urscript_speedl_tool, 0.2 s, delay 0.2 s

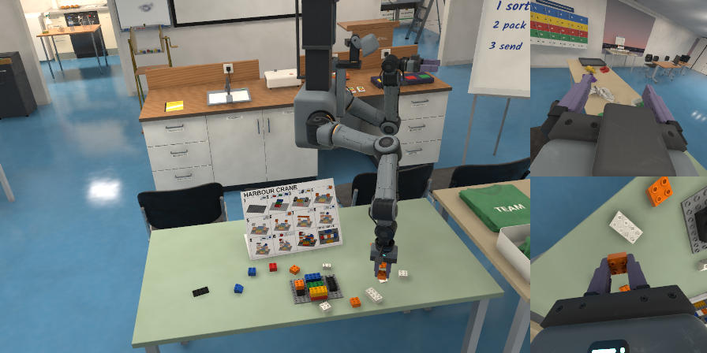R 375 1163 1248, 0 100 -1, -96 1 26, 30. L 748 592 1972, 91 -2 -42, -42 -3 -91, 94. Base. Camera 2014, -3 50 87, 100 6 0

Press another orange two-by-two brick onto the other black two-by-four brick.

speedl(in_tool([0.002, 0.222, -0.009, 0.02, 0.01, -0.44]), a=5) # right
rq_move(252) # right
speedl(in_tool([0.000, 0.000, 0.000, 0.00, 0.00, 0.00]), a=5) # left
rq_move(0) # left
set_base([0.000, 0.000, 0.00])
